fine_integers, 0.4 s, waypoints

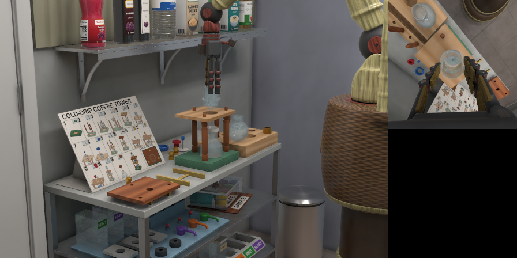R 633 24 295, 0 0 -100, -68 73 0, 56. Base. Camera -282 1963 657, 44 -87 -24, -89 -45 0
63346,2449,29534,11440,-29237,19,5593,0,0,0

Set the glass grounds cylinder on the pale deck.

63418,2877,29205,11455,-29266,-74,5214,-15,-10,2
